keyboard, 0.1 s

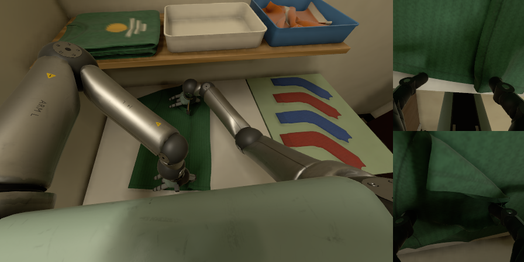R -59 641 585, -15 90 41, -99 -11 -11, 95, tips 0 -65 141, 23 102 129, 0 48 147, -23 102 129. L -71 610 116, -1 100 1, 99 1 11, 82, tips 0 51 145, 23 -101 131, 0 -49 146, -23 -101 131. Base. Head -6 59. Camera 1413, 0 86 52, 100 0 0

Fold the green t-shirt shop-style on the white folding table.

R> a1 z23 thumb 0 -3 0 middle 0 4 0
